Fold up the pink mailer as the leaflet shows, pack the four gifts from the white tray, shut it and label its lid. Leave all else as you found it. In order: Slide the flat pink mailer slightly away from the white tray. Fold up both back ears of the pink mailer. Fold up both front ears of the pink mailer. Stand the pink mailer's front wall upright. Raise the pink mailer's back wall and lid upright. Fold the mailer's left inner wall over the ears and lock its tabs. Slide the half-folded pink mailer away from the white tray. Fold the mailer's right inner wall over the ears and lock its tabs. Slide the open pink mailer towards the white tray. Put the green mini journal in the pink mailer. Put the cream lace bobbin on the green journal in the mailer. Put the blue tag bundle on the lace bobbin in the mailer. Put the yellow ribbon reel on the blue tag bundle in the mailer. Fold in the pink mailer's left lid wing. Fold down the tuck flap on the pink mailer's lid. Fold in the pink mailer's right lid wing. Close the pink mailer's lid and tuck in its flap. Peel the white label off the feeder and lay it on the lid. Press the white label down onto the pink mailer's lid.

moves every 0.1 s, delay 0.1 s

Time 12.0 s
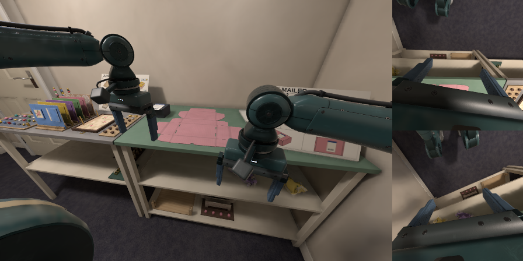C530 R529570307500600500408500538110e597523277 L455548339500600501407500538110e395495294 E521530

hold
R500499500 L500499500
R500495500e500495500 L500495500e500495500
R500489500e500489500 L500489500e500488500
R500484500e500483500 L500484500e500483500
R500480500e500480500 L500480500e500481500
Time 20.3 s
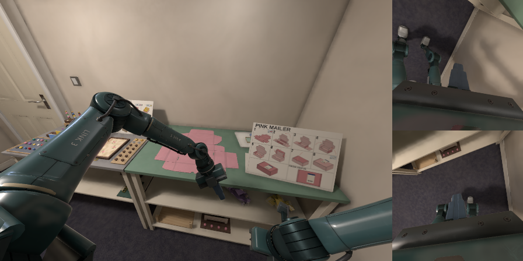C530 R551627296502596527597505475000e602521272 L525620333542586471590457503000e445527334 E521530

L477515522522513524500e531490496
L478508526521511522500e526493496
L487503518514507513500e516496497
Le505499499
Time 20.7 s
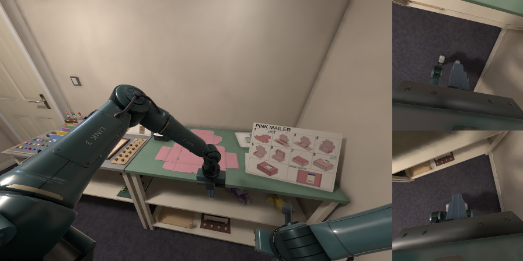C530 R554627297508595530597500474000e603522272 L516627342504600497597495476000e458524332 E521530

hold
hold
hold
Le491512504
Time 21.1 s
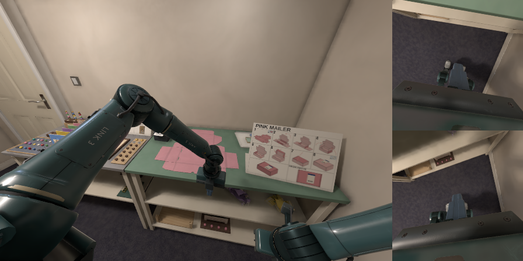C530 R554627297508595530597500474000e603522272 L515627344501600501596500474000e459523332 E521530

L500500499e483520506
Le480526506
Le482528505
L500501500500500501500e484528503
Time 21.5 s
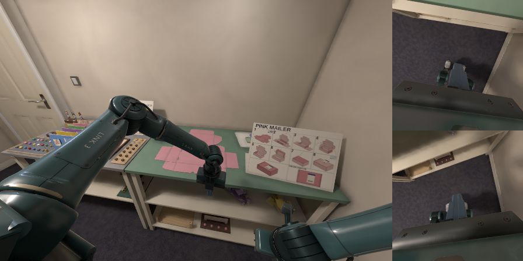C530 R554627297508595530597500474000e603522272 L515627344501600501596500474000e453530334 E521530

Le481536503
L499501500e483532500
Le488528499
L501501499e489530497
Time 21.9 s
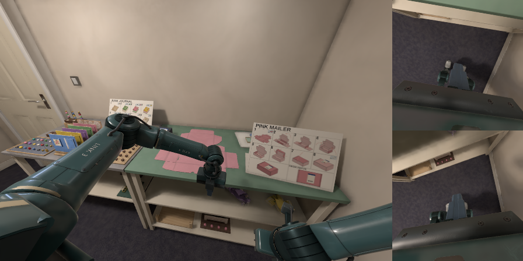C530 R554627297508595530597500474000e603522272 L515627344500600501596500474000e446543335 E521530

Le493524497
hold
L500500500
hold
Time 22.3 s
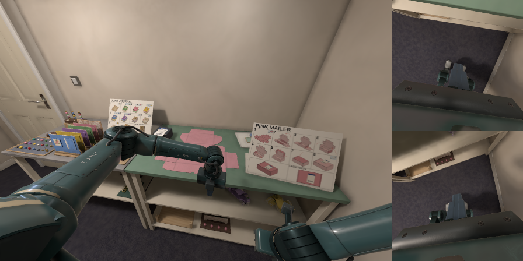C530 R554627297508595530597500474000e603522272 L515627344500600501596501474000e443552334 E521530

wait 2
B502501500
B507505502
B514511503
B522516505
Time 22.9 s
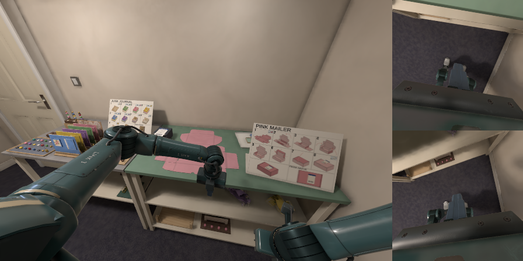C529 R554627297508595530597500474000e603522272 L515627344500600502596501474000e443552335 E521530

B528521506
B534525507
B538529508
B542532510
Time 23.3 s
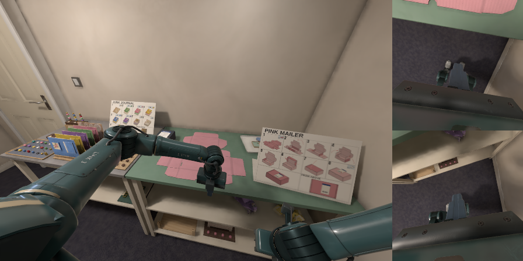C530 R554627297508595530597500474000e603522272 L515627344500600501596501474000e443552334 E521530

B545534510
B547535510
B548536511
B547536511
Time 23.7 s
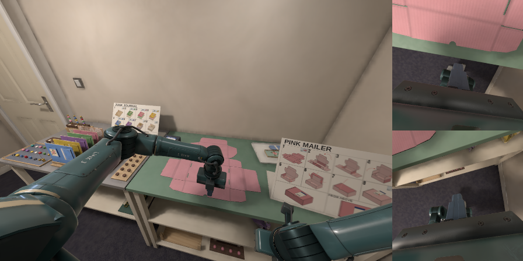C530 R554627297508595530597500474000e603522272 L515627344500600501596500474000e443552334 E521530

B546535510
B544533509
B541530509
B536527508
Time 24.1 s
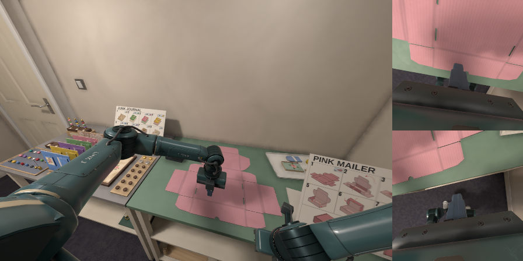C530 R554627296508595529597500474000e602522275 L515627344500600501596500474000e442552336 E521530

B531524507
B526520506
B519514505
B512509503
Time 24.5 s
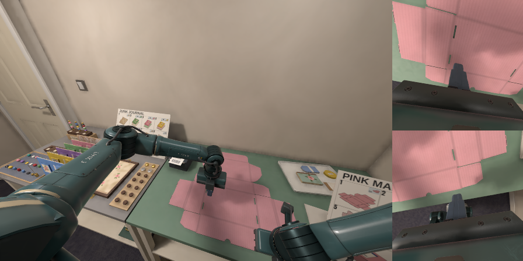C530 R554627296508595529597500474000e603522272 L515627344500600501596500474000e443552334 E521530

B506504501
hold
hold
hold
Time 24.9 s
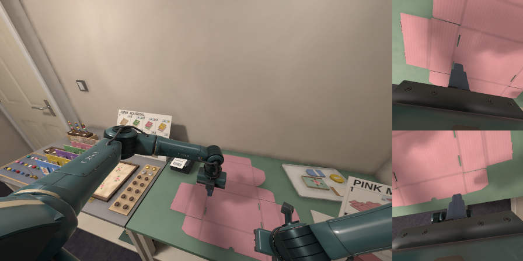C530 R554627297508595529597500474000e603522272 L515627344500600501596500474000e443552334 E521530

hold
hold
E497506
E484526
E467553
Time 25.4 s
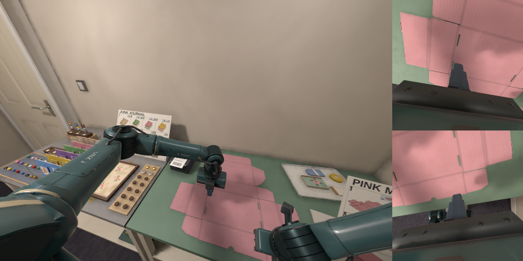C530 R554627297508595530597500474000e603522272 L515627344500600501597500474000e443552334 E521530

E455572
E456570
E470548
hold
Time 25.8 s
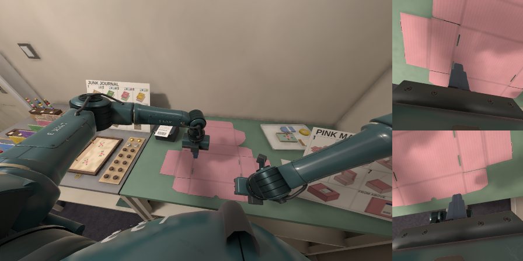C546 R541622309502595531600500492000e594517294 L494622349500600501600500491000e426547326 E511547

hold
hold
hold
hold
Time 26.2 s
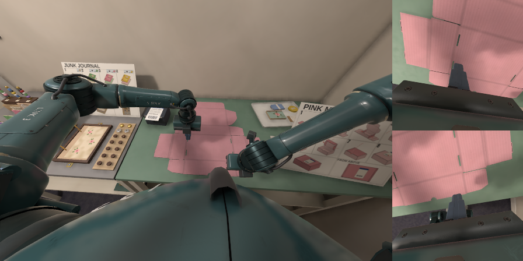C550 R539621311501595531600500495000e592516298 L491621349500600501600500495000e423546325 E509550

hold
R501510522495500500500e509516499 L502524502
R502520544490500500500e515533499 L505547505499501500500
R503524552487501501500e510541501 L505546505
R503523550487500501500e498538505 L503531503
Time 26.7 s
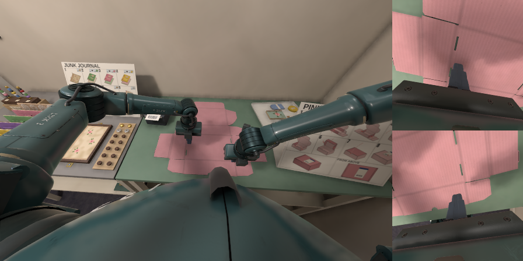C550 R540627324502598521600500495000e595524297 L492634350499600500600501494000e426551324 E509550

R503523549488500501500e485531509 L500520500
R502522547489500501500e474528513 L500514499
R501520536492500501500 L499512500
R501518521495500501500
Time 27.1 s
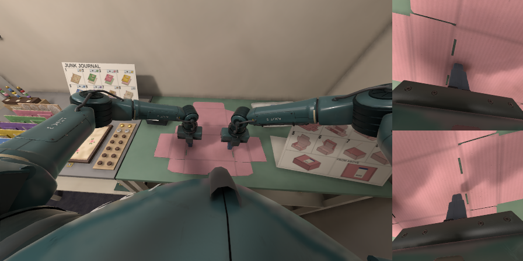C549 R542637345500600503600500494000e589539302 L493640352500600501600500494000e429556325 E509550

R501515510
R500512504
R500508502
hold
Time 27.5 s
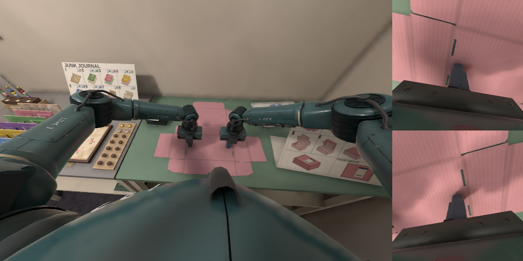C549 R542642348500600500600500494000e584545304 L493640352500600501600500494000e429556325 E509550

hold
R490505488500501499500 L490509491499502500500
R480505475500503499500 L480506482499503500500
R474505466499504500500 L474505476499504500500
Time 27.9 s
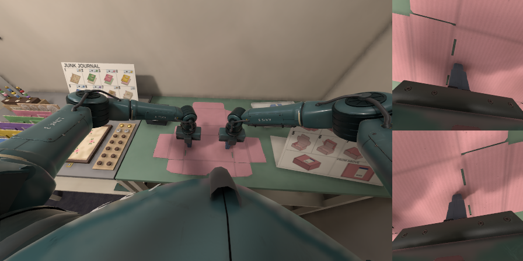C550 R539642345500600501600500493000e584544303 L490640349500600501600500492000e427556324 E509550

R476505467499504500500 L475505476499504500500
R485505479 L483505485499503501500
R494505491499501501500 L492505493
R498505496
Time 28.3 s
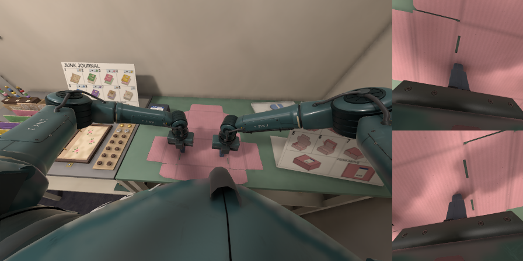C549 R532641336500600501599500488000e583542304 L483640343501600501599499488000e418554321 E509550

hold
R500504498 L495503499
R509495505 L487495510
R522487515 L477486523499499501500
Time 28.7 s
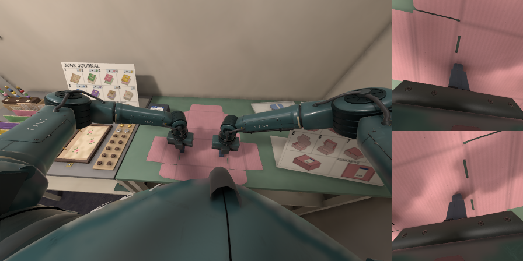C550 R533641336500600500599500488000e584542303 L481639344500600500599500487000e416554321 E509550

R533486526500499500500 L471485535
R540493530 L465493541500499500500
R542498533500499500500 L462498545500498500500
R542499533 L463499544
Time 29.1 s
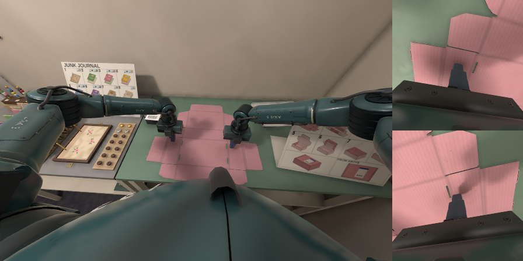C549 R547637347500600499599500489000e589541301 L468635359500600500599500489000e412551320 E509550

R543499533501499500500 L468506538
R542500532501499500500 L475513529501499500500
R534508526500499500500 L486516516
R523515519 L496514505
